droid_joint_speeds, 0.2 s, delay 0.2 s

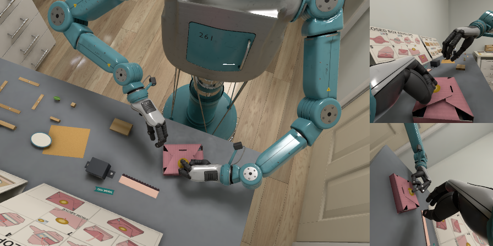R joints 29 59 -54 132 7 -35 30, 439 -135 915, 51 15 -84, 53 72 45, 21, tips 15 29 124, 23 65 126, 6 64 125. L joints 56 22 -71 66 133 -44 -49, 479 -35 861, -37 -64 -67, -57 73 -37, 0, tips 21 -44 80, 17 -48 125, 6 -43 75. Torso joints 310. Base. Camera 718 -28 1733, -40 -3 -92, -19 98 5

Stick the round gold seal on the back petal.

[-0.10, 0.12, 0.13, -0.06, 0.07, 0.19, 0.18, 0.78, 0.000, 0.000, 0.000, 0.000, 0.000, 0.000, 0.000, 0.000, 0.000, -0.02, -0.01, 0.01, -0.03, 0.00, -0.01, -0.03, 1.00, 0.000, 0.000, 0.000, 0.000, 0.000, 0.000, 0.000, 0.000, 0.000, 0.000, 0.000, 0.000, 0.00]
